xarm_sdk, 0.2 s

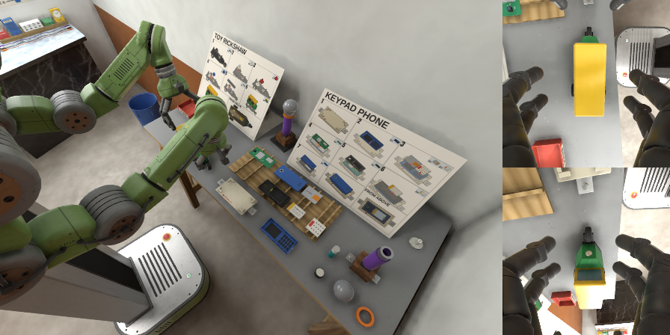R 443 -46 107, 1 31 -95, -100 2 0, 67, tips 18 -42 146, 18 41 147, -18 41 147, -18 -41 147. L 447 100 173, 0 -34 -94, -100 2 0, 97, tips 18 56 146, 18 -57 146, -18 -57 146, -18 57 146. Base. Camera 255 -529 721, 35 47 -81, 79 -61 -1
right.set_servo_cartesian([442.9, -46.2, 107.1, -179.8, 18.1, -90.8])
right.set_gripper_position(454)
right.move_thumb(18.4, -42.0, 146.5)
right.move_index(18.4, 41.4, 146.9)
right.move_middle(-18.4, 41.4, 146.9)
right.move_ring(-18.4, -41.4, 146.9)
left.set_servo_cartesian([447.0, 100.1, 173.4, -179.9, -20.1, -91.1])
left.set_gripper_position(652)
left.move_thumb(18.4, 56.1, 146.2)
left.move_index(18.4, -56.7, 146.5)
left.move_middle(-18.4, -56.7, 146.5)
left.move_ring(-18.4, 56.6, 146.5)
base.move(0.0, 0.0, 0.0)

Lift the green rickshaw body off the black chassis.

right.set_servo_cartesian([442.9, -46.6, 87.3, -179.8, 18.1, -90.8])
right.set_gripper_position(456)
right.move_thumb(18.4, -42.1, 146.4)
right.move_index(18.4, 41.3, 146.8)
right.move_middle(-18.4, 41.3, 146.8)
right.move_ring(-18.4, -41.3, 146.8)
left.set_servo_cartesian([446.7, 100.2, 153.2, -179.8, -20.1, -91.1])
left.set_gripper_position(649)
left.move_index(18.4, -56.2, 146.2)
left.move_middle(-18.4, -56.2, 146.2)
left.move_ring(-18.4, 56.2, 146.2)
base.move(-0.1, -0.1, 0.0)
